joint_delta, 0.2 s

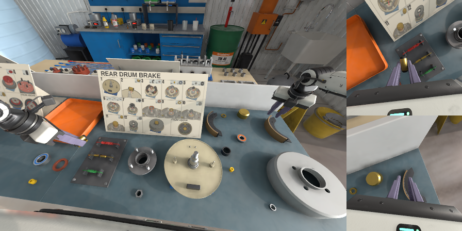R joints 97 43 -121 49 -78 60 -145, 641 -487 83, 24 -14 -96, -49 -87 0, 26. L joints 32 106 -49 123 94 -53 -3, 358 431 104, 25 -11 -96, -41 -91 0, 23. Torso joints 365. Base. Head 6 47. Camera 149 9 534, 68 7 -73, 11 -99 0

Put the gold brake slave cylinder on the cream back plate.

R500500500500500500500500 L494433555543457438531477 B500500500
